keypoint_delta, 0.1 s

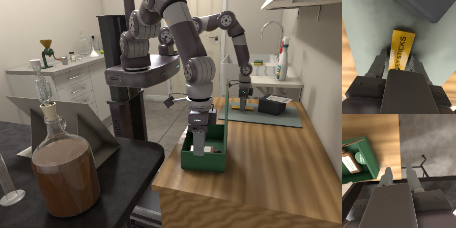R 64 348 555, 0 100 -1, -21 -1 -98, 34. L 391 498 1203, -1 100 0, -39 0 -92, 56. Base. Camera 519, -2 40 92, 100 5 0

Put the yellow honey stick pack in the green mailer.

R500500500 L499500500503500504499500496 B500500500
